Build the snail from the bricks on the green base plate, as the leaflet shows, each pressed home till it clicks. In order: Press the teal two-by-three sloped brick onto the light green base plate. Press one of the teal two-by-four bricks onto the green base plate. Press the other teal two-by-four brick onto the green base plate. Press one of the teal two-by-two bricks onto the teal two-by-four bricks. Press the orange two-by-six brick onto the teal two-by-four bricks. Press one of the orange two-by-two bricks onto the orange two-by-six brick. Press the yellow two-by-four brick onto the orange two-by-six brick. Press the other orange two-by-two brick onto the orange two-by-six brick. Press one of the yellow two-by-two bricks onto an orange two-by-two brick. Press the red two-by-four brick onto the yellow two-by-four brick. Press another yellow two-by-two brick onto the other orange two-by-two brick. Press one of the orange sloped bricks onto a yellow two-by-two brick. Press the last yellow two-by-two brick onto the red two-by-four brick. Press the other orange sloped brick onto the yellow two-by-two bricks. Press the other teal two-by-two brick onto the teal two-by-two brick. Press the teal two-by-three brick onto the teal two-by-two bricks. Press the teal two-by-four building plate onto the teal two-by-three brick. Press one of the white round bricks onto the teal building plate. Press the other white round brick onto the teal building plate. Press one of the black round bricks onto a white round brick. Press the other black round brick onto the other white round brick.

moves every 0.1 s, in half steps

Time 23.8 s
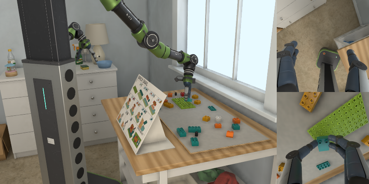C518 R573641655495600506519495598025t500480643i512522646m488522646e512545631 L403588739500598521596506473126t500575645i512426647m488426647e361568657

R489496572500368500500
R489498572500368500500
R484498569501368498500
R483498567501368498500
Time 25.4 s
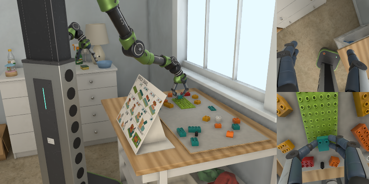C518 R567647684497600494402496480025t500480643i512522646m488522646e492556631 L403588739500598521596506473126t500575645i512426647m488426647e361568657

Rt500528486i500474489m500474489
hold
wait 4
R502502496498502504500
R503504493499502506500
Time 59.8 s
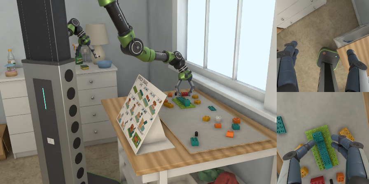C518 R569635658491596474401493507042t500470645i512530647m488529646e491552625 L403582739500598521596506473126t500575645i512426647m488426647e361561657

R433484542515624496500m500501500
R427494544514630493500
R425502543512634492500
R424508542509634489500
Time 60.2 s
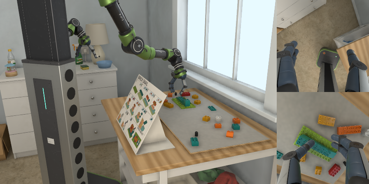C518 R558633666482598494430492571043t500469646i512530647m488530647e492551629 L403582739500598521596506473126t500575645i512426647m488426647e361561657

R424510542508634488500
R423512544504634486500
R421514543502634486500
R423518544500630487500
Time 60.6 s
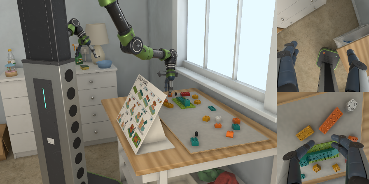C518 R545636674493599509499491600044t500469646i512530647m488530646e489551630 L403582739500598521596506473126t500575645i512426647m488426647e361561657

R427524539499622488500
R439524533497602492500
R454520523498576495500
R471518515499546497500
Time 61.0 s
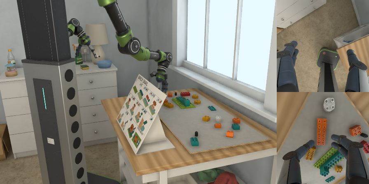C518 R535639680505600508557491582044t500469646i512530647m488530646e486552631 L403582739500598521596506473126t500575645i512426647m488426647e361561657

R484518506500524500500
R492518503
hold
hold
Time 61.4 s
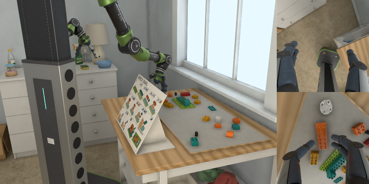C518 R533642681506600507565491575044t500469646i512530647m488530646e487552632 L403582739500598521596506473126t500575645i512426647m488426647e361561657

hold
R499498497
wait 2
R503522499
R504542500501502498500
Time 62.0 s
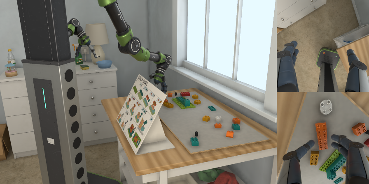C518 R533643681506600507565491575044t500469646i512530647m488530646e487551632 L403582739500598521596506473126t500575645i512426647m488426647e361561657

R503548499
R501538498t500504500i500495500m500496500
R499522497t500512500i500488500m500488500
R499510497500500500500t500509498i500493499m500494499
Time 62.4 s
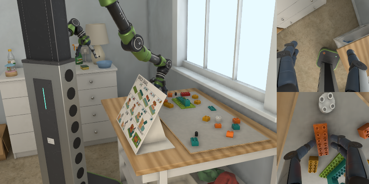C518 R534650681506600507566490575035t500474646i512525647m488526647e491548636 L403582739500598521596506473126t500575645i512426647m488426647e361561657

Rt500502500i500497500m500498500
Rt500507498i500494498m500495499
Rt500519493i500484495m500484496
R498498499t500530485i500475490m500475491
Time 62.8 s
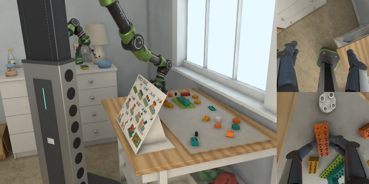C518 R534651681506600507566490575028t500478645i512522646m488523646e491548636 L403582739500598521596506473126t500575645i512426647m488426647e361561657

R498488499t500532483i500473489m500474489
R501476498500498500500t500531484m500474489
R506470496500484500500
R516468494500464500500
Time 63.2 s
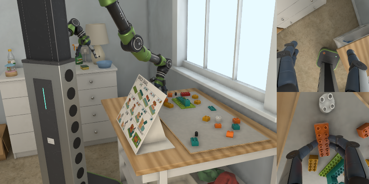C518 R534649681506600507565491575025t500480644i512522646m488522646e490549635 L403582739500598521596506473126t500575645i512426647m488426647e361561657

R533464491500430500500m500473489
R547458489500402500500
R559454485500380500500
R562456484499372497500
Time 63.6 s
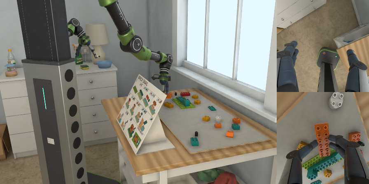C518 R541642679501599510520490597025t500480644i512522646m488522646e489550633 L403582739500598521596506473126t500575645i512426647m488426647e361561657

R563462483499368497500
R563468483499366497500
R565478483499364497500
R566488486499364497500
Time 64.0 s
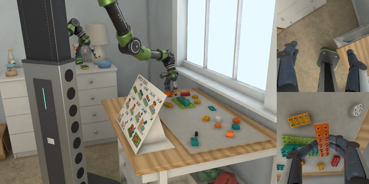C518 R552637677494599509447489584025t500480644i512522646m488522646e487552629 L403582739500598521596506473126t500575645i512426647m488426647e361561657

R566498486499364497500
R564506485499366497500
R561514486502374496500
R556522488502386496500
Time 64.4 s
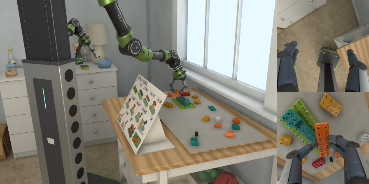C518 R563637675489599501403489523025t500480644i512522646m488522646e488553626 L403582739500598521596506473126t500575645i512426647m488426647e361561657

R544522491503412497500
R531518494503438497500
R517516497503466497500
R505514498t500529485i500472488
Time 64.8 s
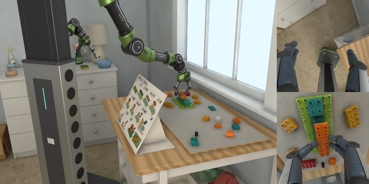C518 R569641673490599498402490483025t500480644i512522646m488522646e491552625 L403582739500598521596506473126t500575645i512426647m488426647e361561657

R501510498
hold
R498500499
hold
hold
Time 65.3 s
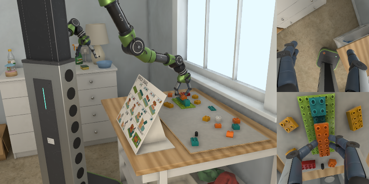C518 R569643673491600498403490479025t500480644i512522646m488522646e492552625 L403582739500598521596506473126t500575645i512426647m488426647e361561657

hold
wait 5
R503500499498500504500
R505502498498500505500
R505504498
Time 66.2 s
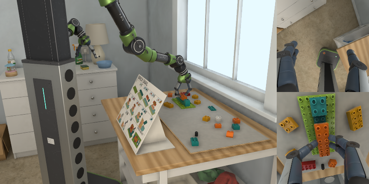C518 R570643673489599497403488479025t500480644i512522646m488522646e493551626 L403582739500598521596506473126t500575645i512426647m488426647e361561657

R502506496
R500504500
hold
R496502500t500529486m500472488
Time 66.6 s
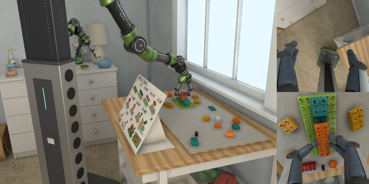C518 R570644673488599497403488479025t500480644i512522646m488522646e495550626 L403582739500598521596506473126t500575645i512426647m488426647e361561657

R496504500
R495510498
R495516496
R494526495
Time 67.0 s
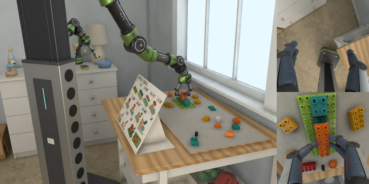C518 R570644673489599497403488479025t500480644i512522646m488522646e495550627 L403582738500598521596506473126t500575645i512426647m488426647e361561657

R494536493
R493536492t500530484i500473489m500474489
hold
hold
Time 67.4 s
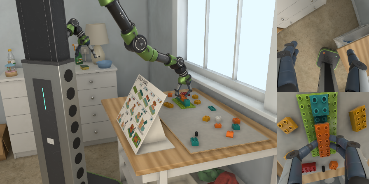C518 R570645673489599498403489479025t500481643i512523646m488523645e497549628 L402582738500598521596506473126t500575645i512426647m488426647e361561657

hold
hold
hold
R494512495t500515494i500485496m500486496
R495498498t500501500i500499500m500499500
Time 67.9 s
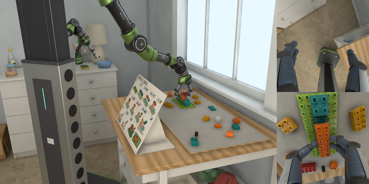C518 R570645673488599497403488479026t500480643i512523646m488523645e497549628 L402582739500598521596506473126t500575645i512426647m488426647e361561657

R496494498t500499500i500501500m500501500
R498490499t500498500i500503500m500503500
R496466498t500498500i500502500
R496444500t500501500i500499500m500499500
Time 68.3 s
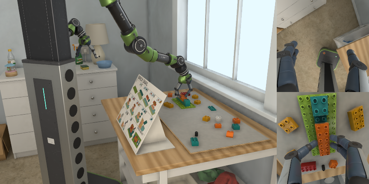C518 R570643674488599497403488479031t500478643i512526646m488526645e495550626 L403582739500598521596506473126t500575645i512426647m488426647e361562657

R490438508501504498500t500497500i500503500m500502500
R485448524500510500500t500494501
R471460555500518500500t500493502i500504500m500503501
R459466585500528500500t500494502m500503501
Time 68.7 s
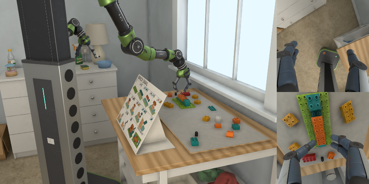C518 R567634679488599498402488486039t500472644i512529646m488528646e491552626 L403582738500598521596506473126t500575645i512426647m488426647e361561657

R443472610501536498500
R438478621499540497500
R438482617499538497500
R446484603499534497500
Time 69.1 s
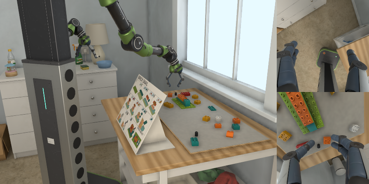C518 R558631698490599500401490508043t500470645i512530646m488530646e491548636 L403582739500598521596506473126t500575645i512426647m488426647e361561657

R459488576501526498500t500499500
R470492550501518498500
R483496527
hold
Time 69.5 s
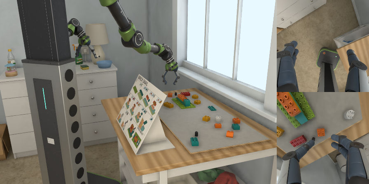C518 R553630707491600501402491518044t500469645i512530646m488530646e491544644 L403582739500598521596506473126t500575645i512426647m488426647e361561656

hold
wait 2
R499502497 L498504499
R499516497e503516503 L498518499e501518503
R499534497e503534503 L499536497e501536503
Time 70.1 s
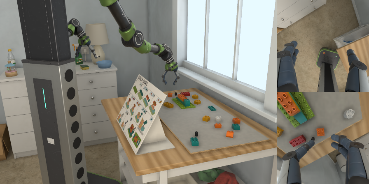C518 R553630707491600501402490518044t500469645i512530646m488530646e491544645 L403582739500598521596506473126t500575645i512426647m488426647e361562656

R499550497e503548503 L499552497e501552503
R498556499e503552503 L499556497e501554503
R498552499e501552503 L498552499e501554503
R498538499e500544500 L498540499e502546505
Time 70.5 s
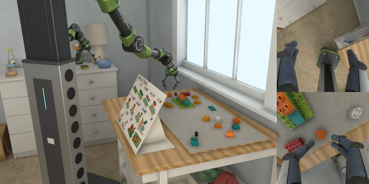C518 R553640707490600501402490518044t500469645i512530646m488530646e491553645 L403592739500598521596506473126t500575645i512426647m488426647e361571656

R499520497
hold
L499500497
hold
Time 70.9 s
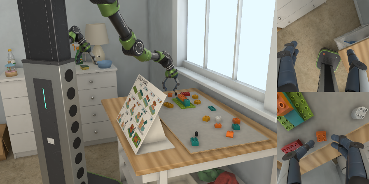C518 R553642707490600501402490518044t500469645i512530646m488530646e491557645 L403595739500598521596506473126t500575645i512426647m488426647e361574657

hold
hold
R498520499500502500500
R498542499
R496548498
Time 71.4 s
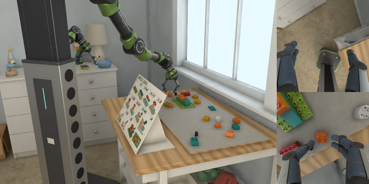C518 R553647707490600501402490519044t500469645i512530646m488530646e492555646 L403595739500598521596506473126t500575645i512426647m488426647e361574657

R497538497t500504500i500496500m500496500
R497522497t500511500i500489500m500488500
R499510497t500506500i500496500m500496500
Rt500509498i500494499m500493499
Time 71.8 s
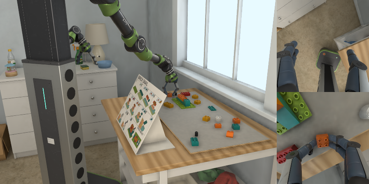C518 R553651707490600501402490519030t500476645i512524646m488523647e495552649 L403595739500598521596506473126t500575645i512426647m488426647e361574656

Rt500519492i500485495m500485494
Rt500530485i500475490m500475490
Rt500530485i500474490m500474490
R498486499m500474490
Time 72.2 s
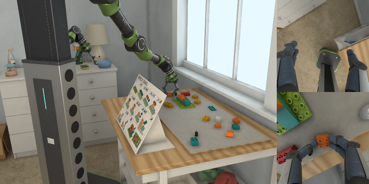C518 R553651707490600501402490519025t500480643i512522646m488522646e495552649 L403595739500598521596506473126t500575645i512426647m488426647e361574656

R499474497500502500500
R501468489500508500500
R506464478500516500500
R516444457500534500500
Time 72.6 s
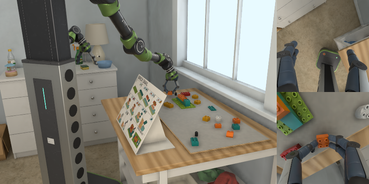C518 R554646706491600502403490524025t500480643i512522646m488522646e493555646 L403595739500598521596506473126t500575645i512426647m488426647e361574656

R527426431500552500500
R537418405500574500500
R545426387500588500500
R552448372500600500500
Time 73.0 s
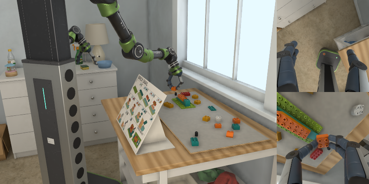C518 R560633691493600506422490561025t500480643i512522646m488522646e491560637 L403595739500598521596506473126t500575645i512426647m488426647e361574656

R554474367500606500500
R552502372499602502500
R544518388497588501500
R534524416497566501500
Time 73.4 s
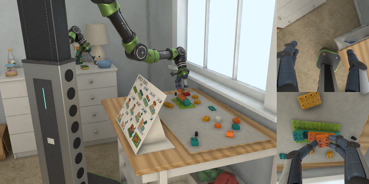C518 R569633671497599510466490594025t500480643i512522646m488522646e496561631 L403595739500598521596506473126t500575645i512426647m488426647e361574657

R520524446498542499500
R509520471498522499500
R501516487
R500510496
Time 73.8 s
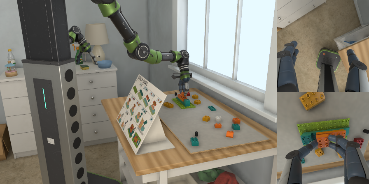C518 R571637666498600509479491597025t500480643i512522646m488522646e499560629 L403595739500598521596506473126t500575645i512426647m488426647e361574657

hold
hold
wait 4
R499502497504500502500
R502504495505498504500t500528487i500474489m500474489
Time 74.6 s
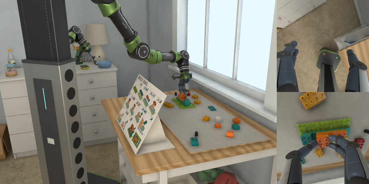C518 R571638666498600509479490597025t500480643i512522646m488522646e499559630 L403595739500598521596506473126t500575645i512426647m488426647e361574657

R502504495
R502502496
R499502497
R499502497
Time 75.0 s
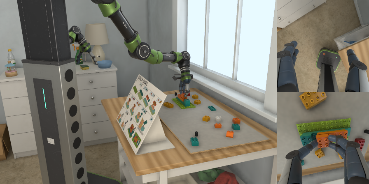C518 R572639665496599511479489597025t500480643i512522646m488522646e500559629 L403595739500598521596506473126t500575645i512426647m488426647e361574657

R498502499
hold
R497502501
R496504500
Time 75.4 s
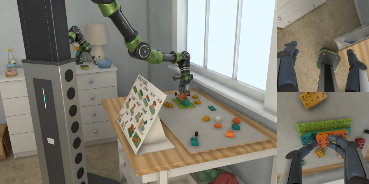C518 R572639665496599511479489597025t500479643i512522646m488522646e501559630 L403595739500598521596506473126t500575645i512426647m488426647e361574657

R496508498
R496510498
R495516496
R493520497
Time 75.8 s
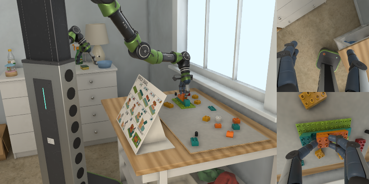C518 R572640665496599511479489597025t500480643i512522645m488522646e501559630 L403595739500598521596506473126t500575645i512426647m488426647e361574657

hold
hold
hold
R496506498t500521492i500480493m500480493
R498500499t500507498i500493498m500493498
